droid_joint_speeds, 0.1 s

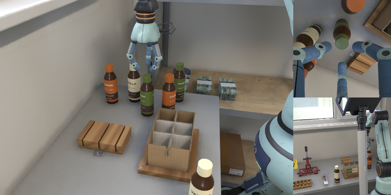R joints 13 14 97 3 61 -99, 458 -100 1053, 0 1 -100, 8 100 1, 42, tips 0 -29 146, 25 15 146, -25 15 146. Torso joints 262. Base. Camera 336 640 1399, 14 -83 -54, -99 -16 -1

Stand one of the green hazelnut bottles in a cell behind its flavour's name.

[0.00, 0.00, 0.00, 0.00, 0.00, 0.00, 0.71, 0.000, 0.000, 0.000, 0.000, 0.000, 0.000, 0.000, 0.000, 0.000, 0.000, 0.000, 0.000, 0.00]
